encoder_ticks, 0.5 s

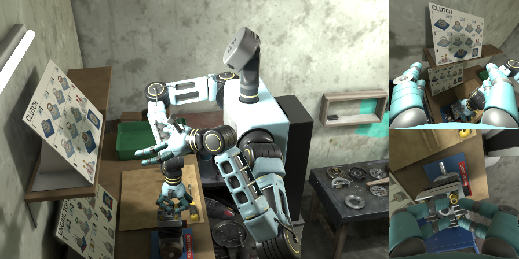R joints 87 11 -110 108 77 -67 -57, 332 46 205, 3 9 -100, -93 37 0, 13, tips 19 -15 109, 19 14 109, -19 14 109, -19 -14 109. L joints 11 70 41 143 -80 68 -58, 385 204 640, 74 -59 -32, -54 -81 24, 112, tips 19 66 131, 19 -66 131, -19 -66 131, -19 66 131. Torso joints 865. Base. Camera 399 1167 1305, -11 -83 -55, -99 16 -3
3036,2172,792,3281,2923,1291,1395,13,19,-15,109,19,14,109,-19,14,109,-19,-14,109,2177,2846,2510,3678,1141,2823,1391,112,19,66,131,19,-66,131,-19,-66,131,-19,66,131,865,0,0,2048

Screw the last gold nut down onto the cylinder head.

3060,2160,769,3277,3017,1314,588,13,19,-15,109,19,15,109,-19,14,109,-19,-14,109,2176,2845,2510,3679,1140,2824,1391,112,19,66,131,19,-66,131,-19,-66,131,-19,66,131,865,0,0,2048
